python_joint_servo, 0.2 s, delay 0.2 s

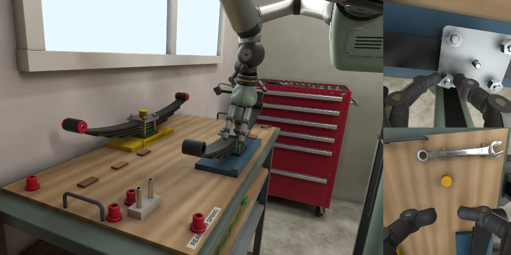R joints 117 54 -125 119 -72 7 -29, 456 -300 188, 0 -1 -100, -100 0 0, 23, tips 0 -21 128, 23 98 133, 0 20 131, -23 102 129. L joints 103 31 -124 136 -60 -16 -78, 351 127 114, 7 -6 -100, 7 -100 7, 14, tips 0 16 145, 23 -86 141, 0 -15 147, -23 -86 141. Torso joints 806. Base. Camera 149 968 343, 39 -89 -26, -91 -41 5
right.servo_j([2.039, 0.948, -2.190, 2.072, -1.251, 0.123, -0.511])
right.gripper.move(0.023)
right.move_thumb(0.000, -0.021, 0.128)
right.move_index(0.023, 0.098, 0.133)
right.move_middle(0.000, 0.020, 0.131)
right.move_ring(-0.023, 0.102, 0.129)
left.servo_j([1.798, 0.544, -2.158, 2.375, -1.047, -0.272, -1.356])
left.gripper.move(0.014)
left.move_thumb(0.000, 0.016, 0.145)
left.move_index(0.023, -0.086, 0.141)
left.move_middle(0.000, -0.015, 0.147)
left.move_ring(-0.023, -0.086, 0.141)
torso.move(0.806)
base.move(0.000, 0.000, 0.000)

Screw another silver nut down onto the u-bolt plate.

right.servo_j([2.035, 0.944, -2.190, 2.067, -1.249, 0.123, -0.512])
right.move_thumb(0.000, -0.022, 0.129)
right.move_index(0.023, 0.102, 0.129)
right.move_ring(-0.023, 0.102, 0.130)
left.servo_j([1.831, 0.532, -2.209, 2.379, -0.994, -0.272, -2.247])
left.gripper.move(0.000)
left.move_thumb(0.000, 0.011, 0.143)
left.move_index(0.023, -0.087, 0.141)
left.move_middle(0.000, -0.010, 0.145)
left.move_ring(-0.023, -0.087, 0.140)
base.move(0.000, 0.000, 0.001)
